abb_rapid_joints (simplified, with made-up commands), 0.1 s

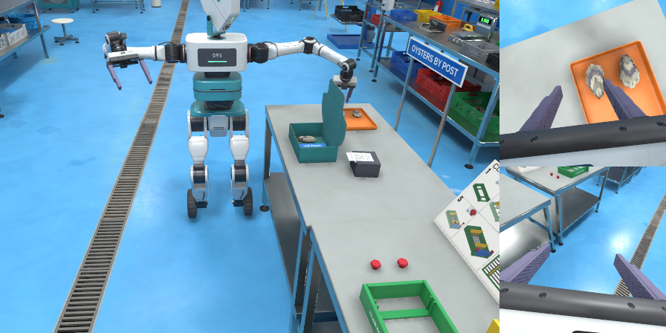R joints 107 89 -79 108 -73 62 -8, 515 -371 380, 72 40 -57, 49 -87 0, 128. L joints 80 112 -90 81 -99 101 139, 97 717 119, -40 4 -91, 17 99 -3, 82. Torso joints 358. Base. Camera 2205 -39 972, -85 9 -52, 10 100 2
T_ROB_R: MoveAbsJ [107.0,89.0,-79.4,107.6,-73.0,61.6,-8.4], v10, fine, tool0;
T_ROB_R: g_MoveTo 128.0;
T_ROB_L: MoveAbsJ [80.3,111.6,-90.2,81.3,-99.4,100.6,138.9], v10, fine, tool0;
T_ROB_L: g_MoveTo 82.3;
Set_torso [358.4];
Set_base [0.0,0.0,0.0];

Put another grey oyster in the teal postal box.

T_ROB_R: MoveAbsJ [106.9,89.0,-79.5,107.7,-73.0,61.5,-8.5], v10, fine, tool0;
T_ROB_L: MoveAbsJ [79.4,106.2,-95.2,67.3,-99.7,97.3,137.3], v600, fine, tool0;
Set_base [0.1,0.0,0.0];
